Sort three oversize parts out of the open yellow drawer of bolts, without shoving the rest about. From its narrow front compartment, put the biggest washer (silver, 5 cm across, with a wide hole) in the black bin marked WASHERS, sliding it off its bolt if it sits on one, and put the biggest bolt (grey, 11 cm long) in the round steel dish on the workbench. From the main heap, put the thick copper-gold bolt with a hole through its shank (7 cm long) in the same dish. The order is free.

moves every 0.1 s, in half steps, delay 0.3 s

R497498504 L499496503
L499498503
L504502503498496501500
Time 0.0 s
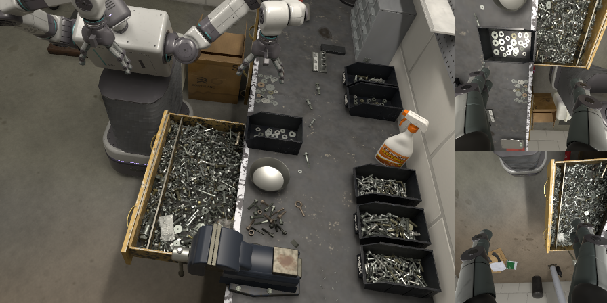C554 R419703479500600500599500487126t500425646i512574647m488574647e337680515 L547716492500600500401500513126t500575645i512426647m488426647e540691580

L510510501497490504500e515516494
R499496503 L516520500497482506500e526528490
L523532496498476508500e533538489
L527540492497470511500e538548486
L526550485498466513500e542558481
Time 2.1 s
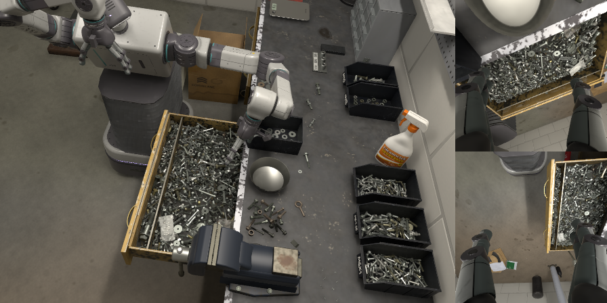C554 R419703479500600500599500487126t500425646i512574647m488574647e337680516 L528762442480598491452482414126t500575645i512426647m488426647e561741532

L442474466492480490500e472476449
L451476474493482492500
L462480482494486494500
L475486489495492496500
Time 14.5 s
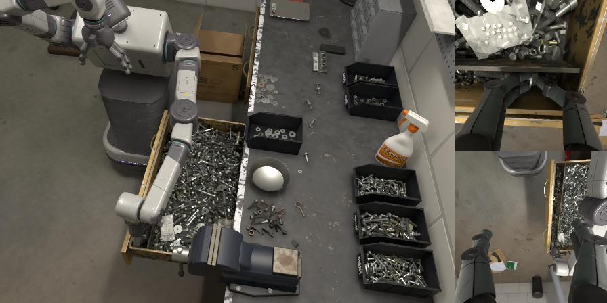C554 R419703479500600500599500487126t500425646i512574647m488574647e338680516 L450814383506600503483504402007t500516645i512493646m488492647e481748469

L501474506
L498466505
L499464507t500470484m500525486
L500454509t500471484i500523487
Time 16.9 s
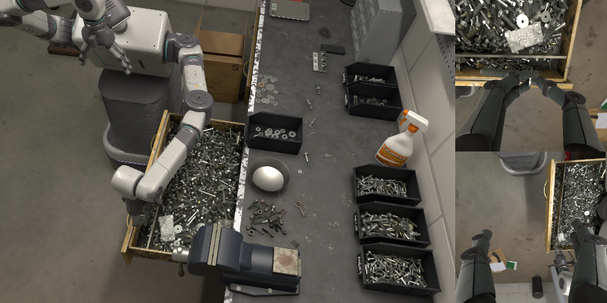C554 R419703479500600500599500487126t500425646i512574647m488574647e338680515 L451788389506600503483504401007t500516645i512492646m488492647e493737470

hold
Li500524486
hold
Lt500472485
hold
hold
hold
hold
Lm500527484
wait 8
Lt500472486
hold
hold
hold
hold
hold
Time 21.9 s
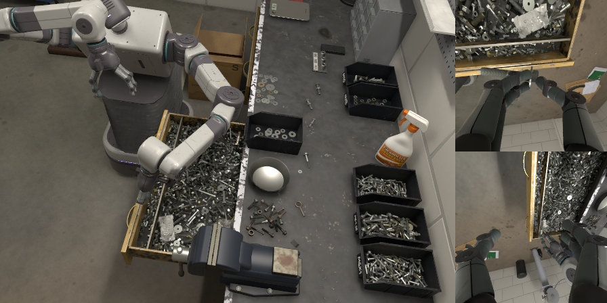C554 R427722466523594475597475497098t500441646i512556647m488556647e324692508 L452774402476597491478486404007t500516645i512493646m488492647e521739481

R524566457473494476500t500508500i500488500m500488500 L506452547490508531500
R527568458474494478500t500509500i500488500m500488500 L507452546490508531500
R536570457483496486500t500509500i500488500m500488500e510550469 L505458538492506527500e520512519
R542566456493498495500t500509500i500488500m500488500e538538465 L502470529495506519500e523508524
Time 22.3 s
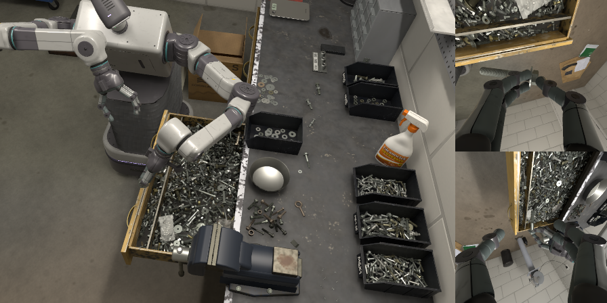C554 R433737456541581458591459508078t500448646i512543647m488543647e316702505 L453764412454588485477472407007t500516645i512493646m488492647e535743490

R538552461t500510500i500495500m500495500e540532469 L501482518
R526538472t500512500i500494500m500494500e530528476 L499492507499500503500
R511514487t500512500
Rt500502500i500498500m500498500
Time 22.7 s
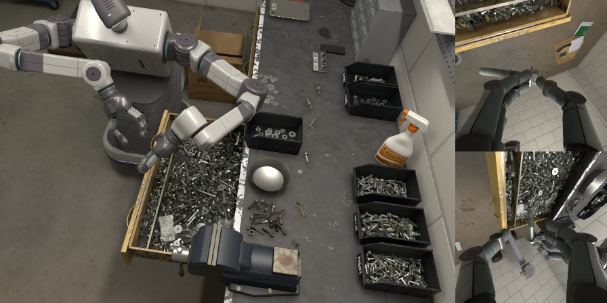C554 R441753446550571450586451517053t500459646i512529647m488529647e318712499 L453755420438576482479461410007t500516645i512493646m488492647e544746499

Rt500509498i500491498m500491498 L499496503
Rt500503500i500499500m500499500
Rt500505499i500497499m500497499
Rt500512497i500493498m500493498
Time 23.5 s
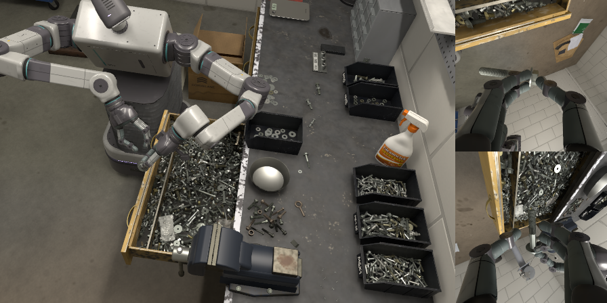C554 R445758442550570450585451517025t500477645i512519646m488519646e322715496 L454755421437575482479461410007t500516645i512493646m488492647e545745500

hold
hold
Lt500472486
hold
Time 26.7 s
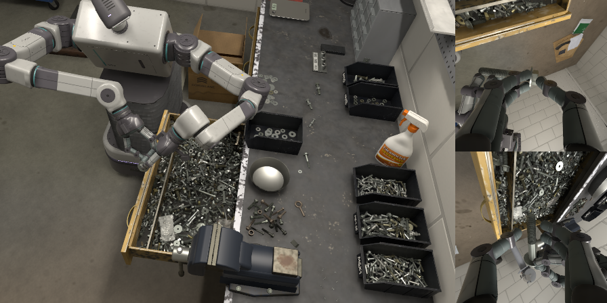C554 R451765437550571450585450515030t500476646i512523647m488523647e328719493 L454755421437575482479461410007t500516645i512493646m488492647e545745500

hold
hold
Rt500502500i500498500m500498500
Rt500505500i500495500m500495500
Rt500505500i500495500m500495500
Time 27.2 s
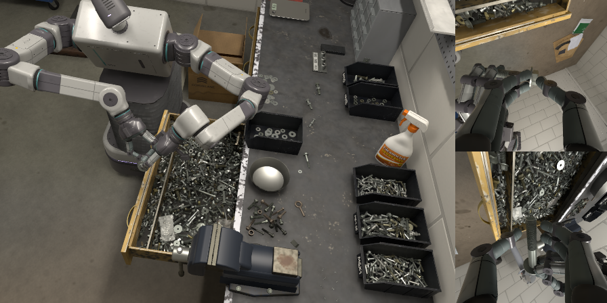C554 R452767436550571450585450515030t500476646i512523647m488523647e330721492 L454755421437575482479461410007t500516645i512493646m488492647e545745500

Rt500505500i500495500m500495500
Rt500505500i500495500m500495500
Rt500505500i500495500m500495500
Rt500505500i500495500m500495500
Rt500505500i500495500m500495500
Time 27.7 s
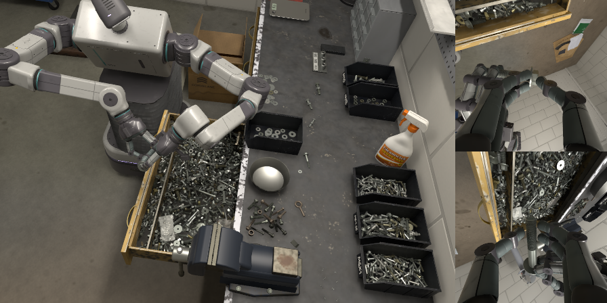C554 R452767436550571450585450515019t500482645i512518647m488518647e330721492 L454755421437575482479461410007t500516645i512493646m488492647e545745500

Rt500503499i500497499m500498499
Rt500514493i500489495m500489495
Rt500525486i500480490m500481490
Rt500529482i500477488m500477488
Rt500522487i500482491 Lt500472486i500524485
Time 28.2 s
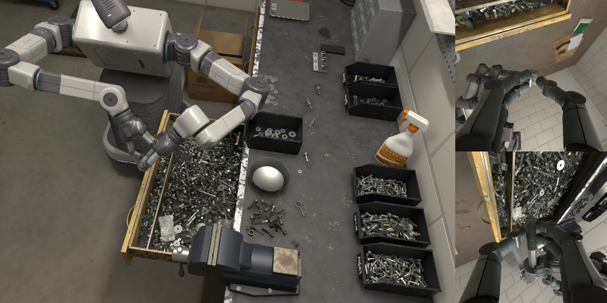C554 R452767436550571450585450515011t500485646i512514647m488514647e330721492 L454755421437575482479461410007t500516645i512493646m488492647e545745500

Rt500516490i500486493m500484493 Lt500470485m500524486
Rm500485494 Li500524486
hold
Rt500516490i500486493m500484492
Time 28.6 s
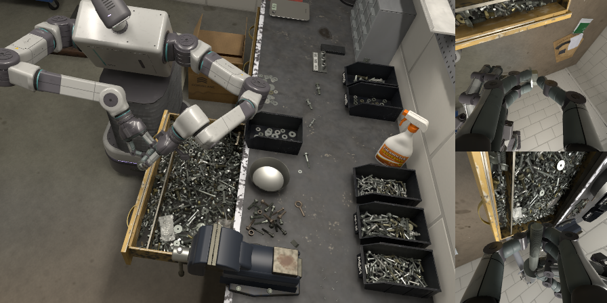C554 R452767436550571450585450515000t500500639i512503642m488505643e330721492 L453754421436575482479461410007t500518646i512493646m488495645e545745500

Rt500513493i500489495m500488494
Rt500500501i500499500m500498499
Rt500489504i500508503m500507502
Rt500483504i500514503m500513502
Rt500480504i500518503m500519502
Rt500485502i500516501m500518501
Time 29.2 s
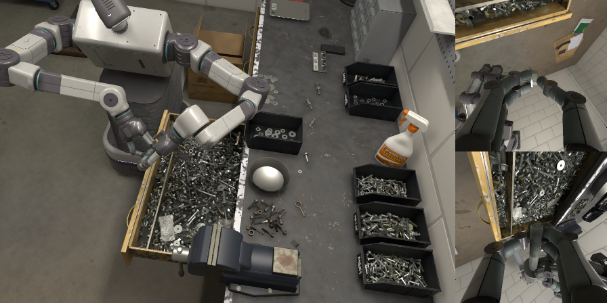C554 R452768436550571450585450515000t500499641i512503643m488504644e330721492 L453754421436575482479461410007t500518646i512493646m488495645e545745500

Rm500512500
Ri500503500m500503500
Rm500498500
hold
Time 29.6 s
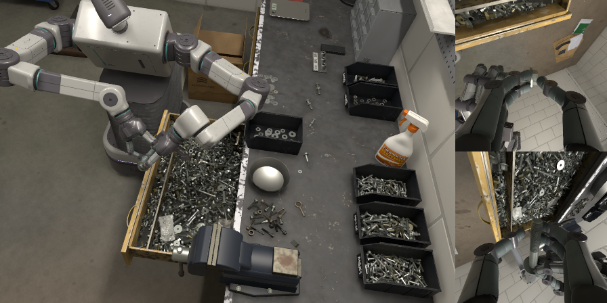C554 R452767436550571450585450515024t500480645i512520646m488522646e330721492 L454755421437575482479461410007t500518646i512494646m488494646e545745500

hold
Lm500524486
Rm500499500 L499496503
Lt500470484
Li500522487
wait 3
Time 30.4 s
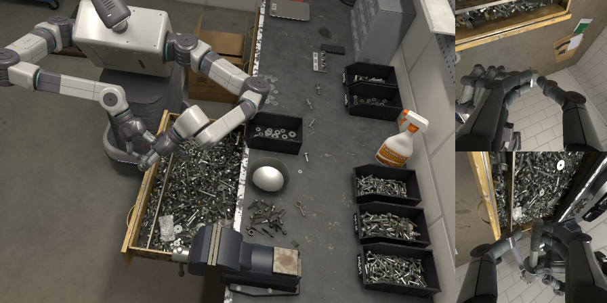C554 R452767436550571450585450515030t500476645i512523646m488523646e330721492 L454755421437575482479461410007t500518646i512494645m488494646e545745501

hold
hold
hold
hold
Lt500470484
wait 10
Lm500524487
Rt500502500i500498500m500498500
R499490503506502499500
R500484504512506498500t500511497i500491498m500491498 Lt500470484m500525486
R501482506514506497500t500501500i500499500m500499500
R499486507514506497500t500509497i500493498m500493498
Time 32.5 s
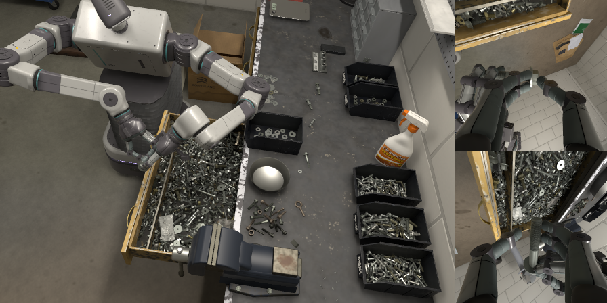C554 R452767436550571450585450515028t500477645i512522646m488522646e330721492 L454755421437575482479461410007t500517646i512494646m488493646e545745501

R499488503t500496502i500502501m500502501
R499494503
hold
hold
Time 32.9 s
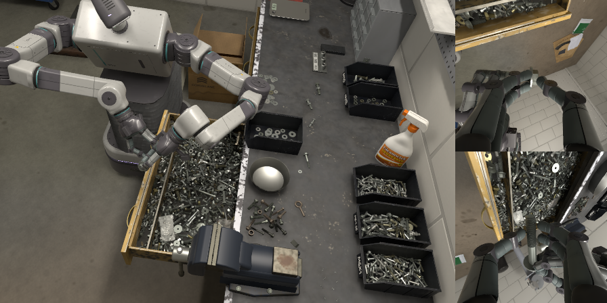C554 R452764436550575456585447506016t500484643i512517645m488517645e331719492 L454755421437575482479461410007t500517646i512494646m488493646e545745501

hold
Rt500505500i500496500m500496500
hold
Rt500505500i500495500m500495500
Rt500505500i500495500m500495500
Rt500505500i500495500m500495500
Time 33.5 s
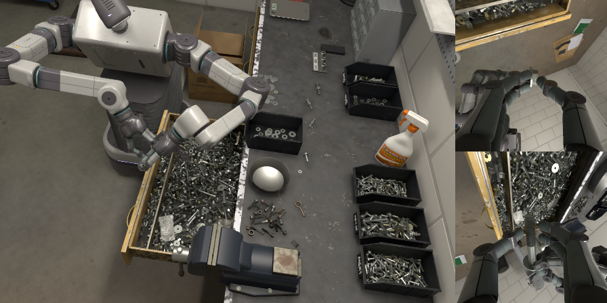C554 R453764436549575456585447506022t500480646i512519646m488519646e331719492 L454755421437575482479461410007t500517646i512494646m488493646e545745501

Rt500501500i500499500m500499500
Rt500504498i500498499m500498499
Rt500507497i500495498m500495498
hold
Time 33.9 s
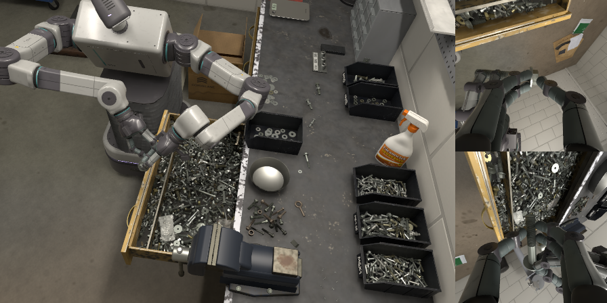C554 R453764436549575456585447506013t500484646i512515647m488514647e331719492 L454755421437575482479461410007t500517646i512494646m488493646e545745501

Rt500508497i500494498m500494498
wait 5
Lt500469484
hold
hold
hold
Li500522488
hold
hold
hold
hold
Lm500524486
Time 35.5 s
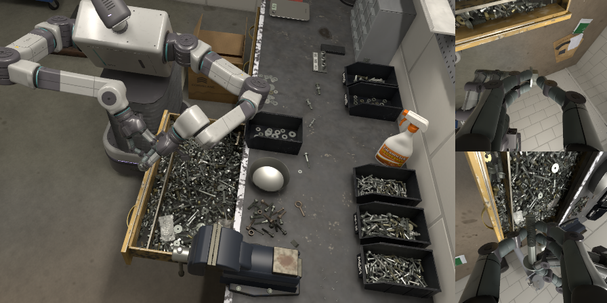C554 R453764436549575456585447506012t500485646i512514647m488514647e331719492 L454755421437575482479461410007t500517646i512494646m488493646e545745501

Lt500469483
hold
hold
hold
hold
hold
hold
hold
hold
Rt500510496i500492497m500492497
Rt500518491i500486494m500486494
Rt500527485i500478490m500478490
Rt500528484i500478489m500478489
hold
hold
hold
hold
hold
hold
hold
Li500521488
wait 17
Lt500479490i500514493m500516492
Lt500495498i500504498m500504498
Lt500501500i500499500m500499500
Lt500501500i500499500m500499500
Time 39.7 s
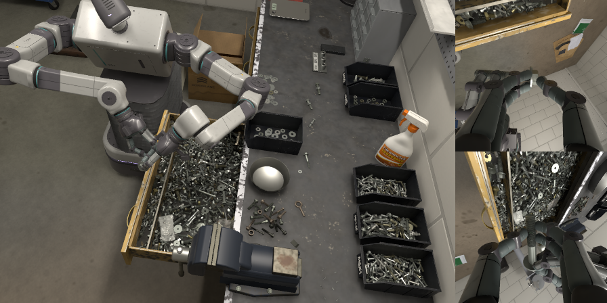C554 R453764436550575456585447506009t500486645i512513646m488513646e331719492 L454755421437575482479461410007t500517646i512494646m488493646e545745501

Lt500502500i500498500m500499500
Lt500502500i500498500m500498500
Lt500505500i500492500m500492500
R499494503500500500500 Lt500503499i500492500m500491499
Lt500500499i500493500
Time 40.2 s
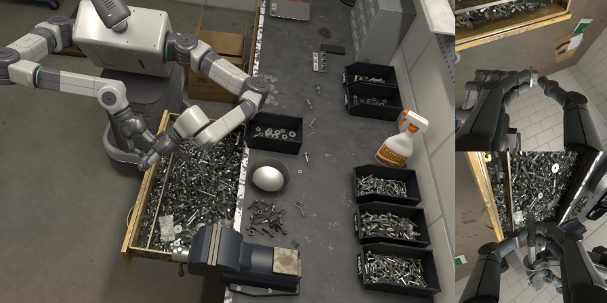C554 R453764436549575456585447506009t500486645i512513646m488513646e331719492 L454755421437575482479461410012t500520646i512491646m488491647e545745501

Lt500497499m500496500
Lt500497500
hold
hold
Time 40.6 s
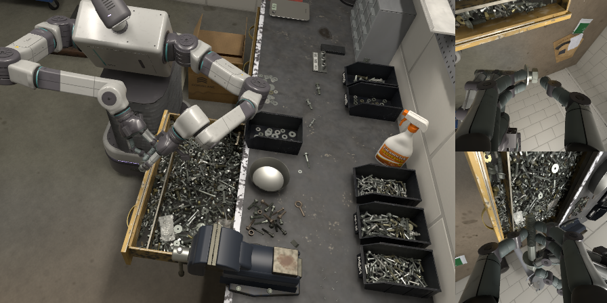C554 R453764436549575456585447505009t500486645i512513646m488513646e331719492 L454755421437575482479461410023t500523645i512484646m488483646e545745501

Lt500499500i500499501
Li500498501
L500494504t500502500i500495501m500498500
R497496502 L508484507
R497496502496500500500 L519470510497500499500m500498500
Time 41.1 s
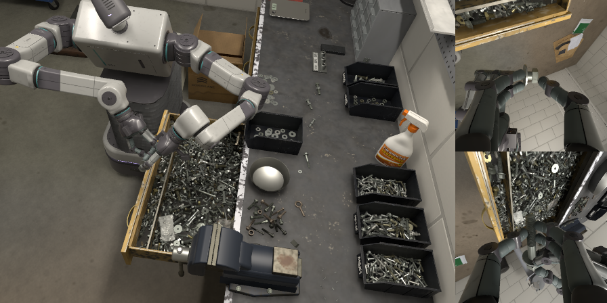C554 R453764436549575456585447505009t500486645i512513646m488513646e331719492 L454755421437575482479461410021t500520645i512483646m488481647e545745501

R497498504492500502500 L531460515492500502500i500499500
R497500504488498502500 L535456522486500503500
R499500503481496504500 L528464526479502503500i500501499
R497500504481494504500e494502501 L518476524472504499500
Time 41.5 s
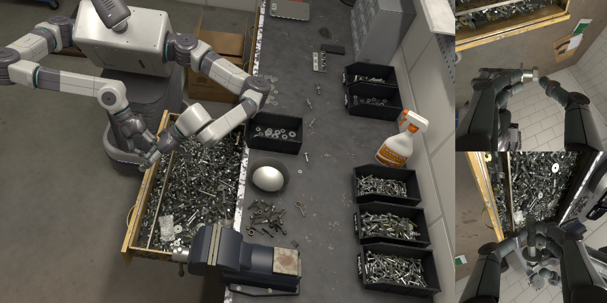C554 R452764436549575455585447506009t500486645i512513646m488513646e331719492 L456752422437575481479460411026t500522645i512478647m488480647e546744502

R497498504489486501500 L511488519471506493500
R497496502498480501500 L505494513472510486500
R497492504511478499500 L501500506480514481500
R498488505521478497500 L500504500486520478500
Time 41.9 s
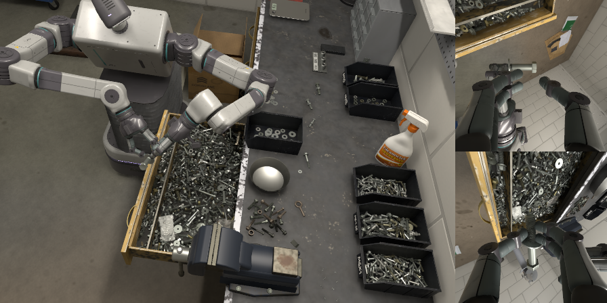C554 R453765436549570448586451514009t500486645i512513646m488513646e331719492 L462745426436571471478447418026t500522645i512479646m488479647e552743511

R500486504527478499500 L502504499487524477500
R502484503528476501500 L504506500490528478500
R503484505529476502500 L505506502491530480500
R502486503530478504500 L506508503490530483500
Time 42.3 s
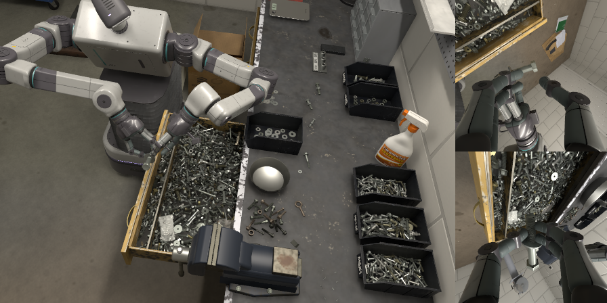C554 R452765437557573462582449524009t500486645i512513646m488513646e328720492 L464745427441573466462438431026t500522645i512479646m488479647e553743512

R502484503530478504500 L506510506489532485500
R502484503528476505500 L502514508491532489500
R502486503524478507500 L499514510491528491500
R501488502520482507500e561508491 L498514513490524494500
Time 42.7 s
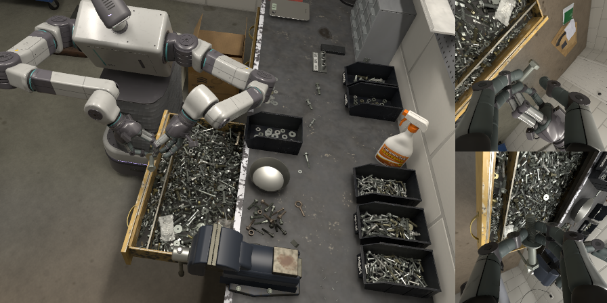C554 R453762438560580489579444526009t500486645i512513646m488513646e333723490 L465748427446580472440441447026t500522645i512479646m488479647e550743508

R501490502514486504500e548502496 L496512509493518495500e499502498
R499492503508492502500 L494510506496514497500
L496500505497506499500
L497500504
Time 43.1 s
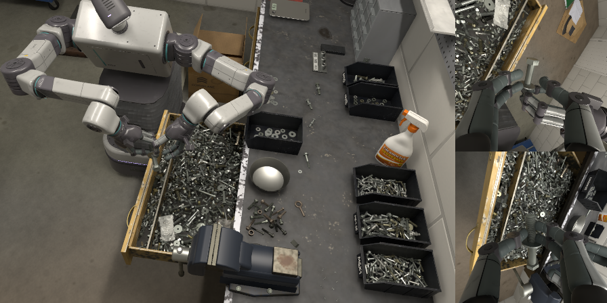C554 R454760438556582515577443528009t500486645i512513646m488513646e345726488 L466752429447582478426442466026t500522645i512479646m488479647e550744508

hold
L499496503500500500500
L497500502
L489510501
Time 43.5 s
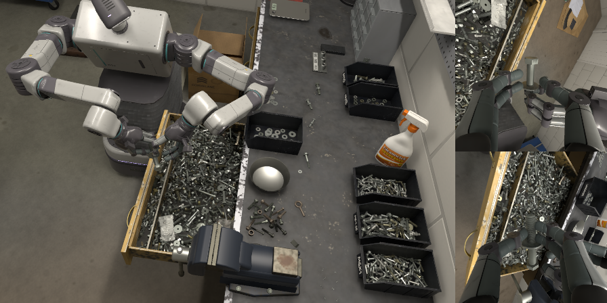C554 R454760439554582520577442528009t500486645i512513646m488513646e348726488 L465754429446582480423443471026t500522645i512479646m488479647e550744508

L485518502500502500500
L484520500
L486518499
L487514498
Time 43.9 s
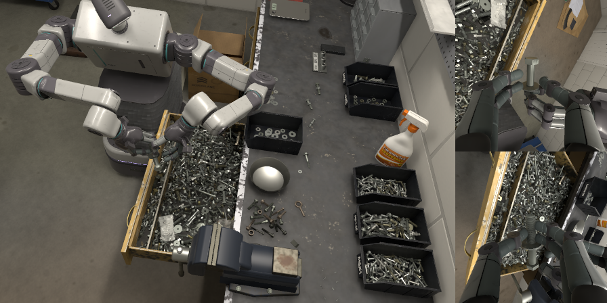C554 R454760439554582520577443528009t500486645i512513646m488513646e348726488 L464755429446582480423443471026t500522645i512479646m488479647e550744508

Rt500527486m500478489 L488510500
hold
hold
hold
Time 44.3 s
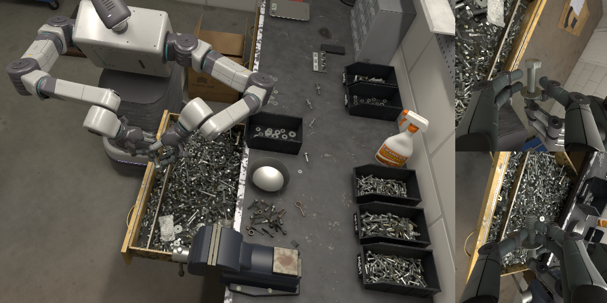C554 R454760439554582520577443528009t500486645i512513646m488513646e348726488 L462760428446582481423443472026t500522645i512479646m488479647e549746507

Lt500496500i500503500m500504500
Lt500495500i500504500m500505500
Lm500505500
Lt500495500i500504500m500505500
Lt500495500i500504500m500505500
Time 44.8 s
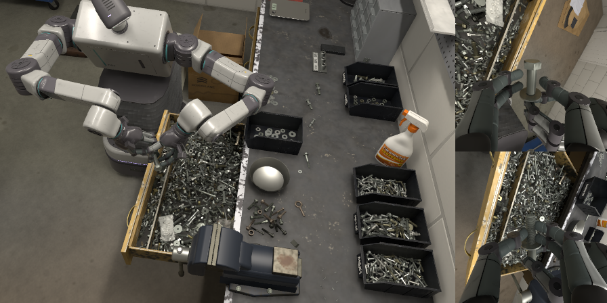C554 R454760439554582520577443528009t500486645i512513646m488513646e348726488 L461761428446582481423443472025t500521645i512480646m488480647e549746507

Lt500495500i500504500m500505500
Lt500501500i500504501m500501500
Lt500497499i500501500m500503499
Lt500493497i500503498m500505497
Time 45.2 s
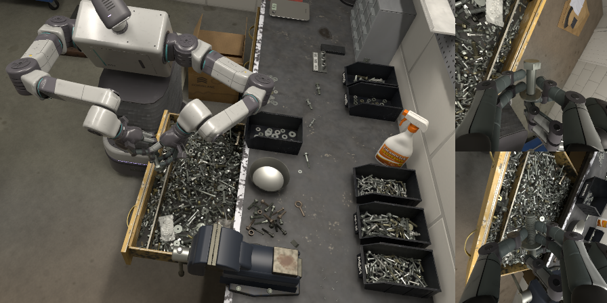C554 R454760439554582520577443528009t500486645i512513646m488513646e348726488 L461761428446582481423443472014t500516646i512484646m488485647e549746507

Lt500491497m500506498
Li500504498
Lm500506498
hold
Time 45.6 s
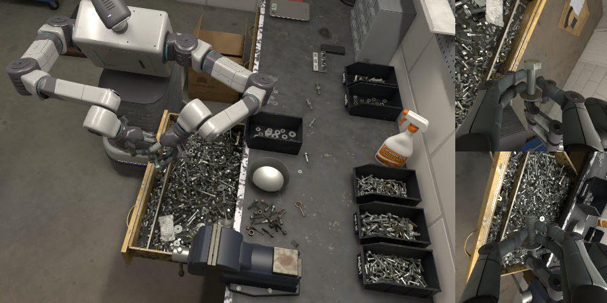C554 R454760439554582520577443528009t500486645i512513646m488513646e348726488 L461760428446582481423443472013t500516646i512485647m488486647e549746507

hold
Lt500491496i500506498m500508497
Lt500484493i500512496m500514495
Lt500477488i500517493m500519492
Li500517493
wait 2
Rt500514494i500489496m500488495
Rt500501500i500499500m500499500
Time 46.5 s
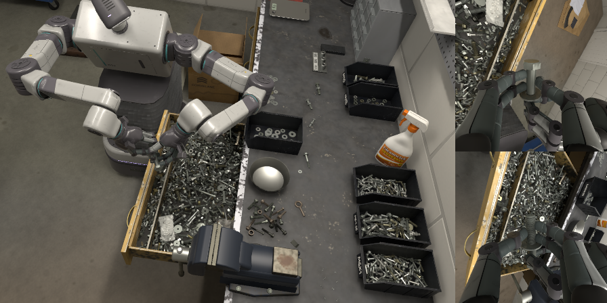C554 R454760439554582520577443528009t500486645i512513646m488513646e348726488 L461761428446582481423443472010t500514645i512486646m488487647e549746507

Rt500499500i500501500m500501500
Rt500499500i500502500m500502500
Rt500499499i500502499m500502499
Rt500498499i500502499m500503499
Rt500494499i500506500m500506500
Rt500494500
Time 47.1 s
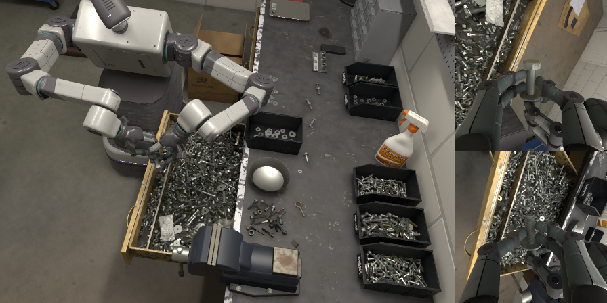C554 R454760439554582520577443528014t500484646i512515646m488515647e348726488 L461761428446582481423443472010t500514645i512486646m488487647e549746507

hold
hold
hold
hold
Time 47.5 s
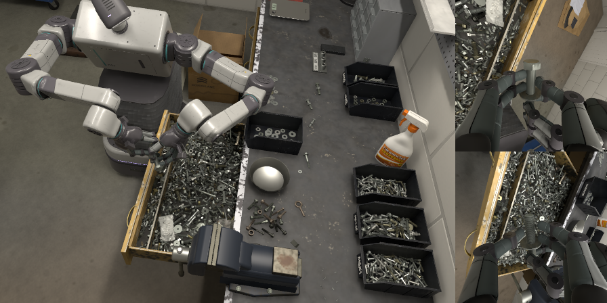C554 R454760439554582520577443528023t500479645i512519646m488519646e348726488 L461761428446582481423443472010t500514645i512486646m488487647e549746507

R486480499
R473460497m500501500 L501494502
R459444500 L515490494
R451438507 L532486487
R442432514e470474508 L548484492501496497500
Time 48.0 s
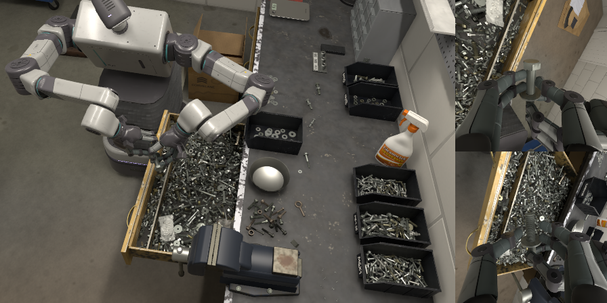C554 R452757438554582519577443528026t500477645i512521646m488521646e347726488 L461761428446582481423443472010t500514645i512486646m488487647e549746507

R443434520e465476511 L559484504504488495500
R451444518e473484508 L577482523509480491500
R467462514e487490505 L589486537512474489500
R482478508e498496501 L597488542513470486500
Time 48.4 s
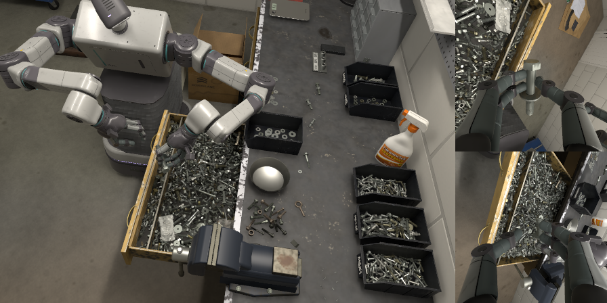C554 R441744439554582519577443528027t500477645i512521646m488521646e340721490 L469759426448583480423444470010t500514645i512486646m488487647e550745508

Re506498499 L596488545513470486500
L594488546513472486500
L592488542514472488500t500478489m500519491
L595486543514470488500
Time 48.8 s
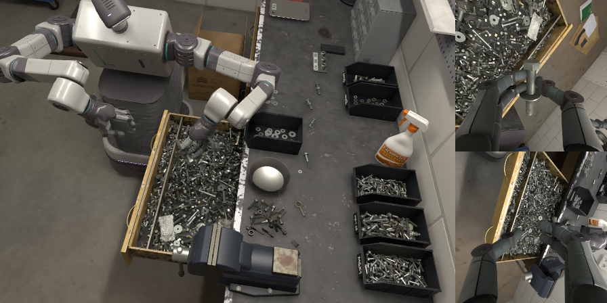C554 R436737441554582519577443528027t500477645i512521646m488521646e334717492 L490757434459589478427454450010t500514645i512486646m488487647e557742520

L593486544513470486500
L593488544513472486500
R497496504 L594490546515472485500
L593494544515470485500
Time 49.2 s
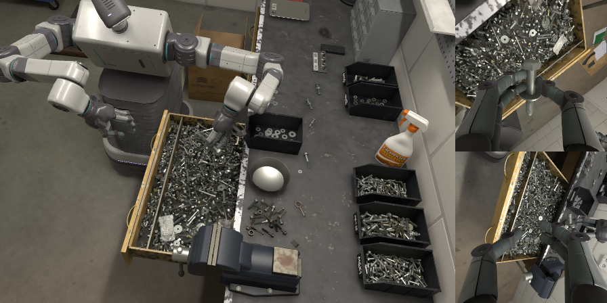C554 R436738441554582520577443528027t500477645i512521646m488521646e334717492 L511755443472594479437466430010t500514645i512486646m488487647e561740533

L593496544514470488500
L592500545511476491500e505502534
L595502548510478494500
L591504548510480497500
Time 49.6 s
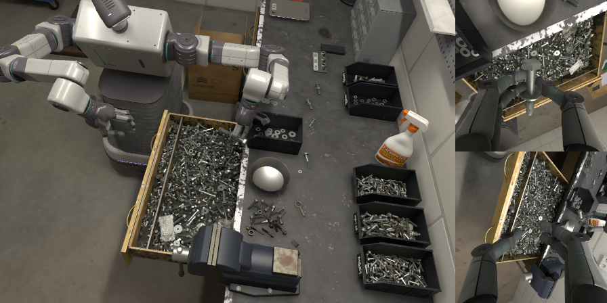C554 R435737441554582520577443528027t500477645i512521646m488521646e334717492 L532755453486598485451480415010t500514645i512486646m488487647e563738543

L592508550510480497500
L592512550511480496500
L592512550511480496500e497478536
L594514549509480495500e494460538
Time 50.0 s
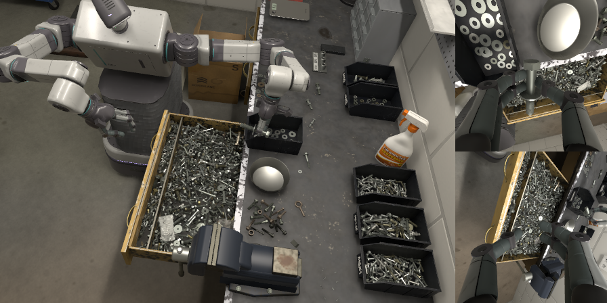C554 R436737441554582520577443528027t500477645i512521646m488521646e334717492 L553756464492599491466489407010t500514645i512486646m488487647e564738553

L584518547508482493500e490452535
L564536537505486488500e489458534
L535554522501492481500
L511566512498496476500
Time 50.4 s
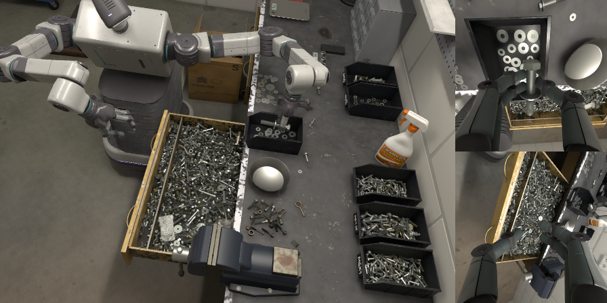C554 R436738441554582520577443528027t500477645i512521646m488521646e334717492 L574761475496600498481497402010t500514645i512486646m488487647e563733563

L497560506496498472500
L490530503494500469500
L486500503494500464500
L484486504494500464500
